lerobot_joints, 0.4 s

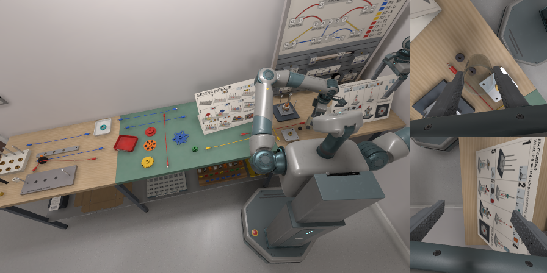R joints 153 63 -129 99 -62 105 -59, 484 -473 346, -1 0 -100, 100 0 -1, 128. L joints 110 -4 -95 101 -72 80 -9, 433 -158 153, 1 0 -100, -93 38 0, 57. Torso joints 604. Base. Camera -378 445 1192, 58 6 -82, -2 -100 -8
{"right_j1.pos": 152.6, "right_j2.pos": 62.6, "right_j3.pos": -128.7, "right_j4.pos": 98.8, "right_j5.pos": -62.0, "right_j6.pos": 105.3, "right_j7.pos": -59.4, "right_grip.pos": 100, "left_j1.pos": 109.9, "left_j2.pos": -4.2, "left_j3.pos": -95.0, "left_j4.pos": 101.1, "left_j5.pos": -71.9, "left_j6.pos": 80.4, "left_j7.pos": -9.4, "left_grip.pos": 45, "t1.pos": 603.6, "forward.pos": 0.0, "left.pos": 0.0, "turn_left.pos": 0.0}

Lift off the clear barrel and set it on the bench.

{"right_j1.pos": 152.6, "right_j2.pos": 62.5, "right_j3.pos": -128.6, "right_j4.pos": 98.8, "right_j5.pos": -62.0, "right_j6.pos": 105.3, "right_j7.pos": -59.3, "right_grip.pos": 100, "left_j1.pos": 105.7, "left_j2.pos": -7.3, "left_j3.pos": -100.9, "left_j4.pos": 104.1, "left_j5.pos": -77.8, "left_j6.pos": 74.3, "left_j7.pos": 4.5, "left_grip.pos": 40, "t1.pos": 603.6, "forward.pos": 0.0, "left.pos": 0.0, "turn_left.pos": 0.0}
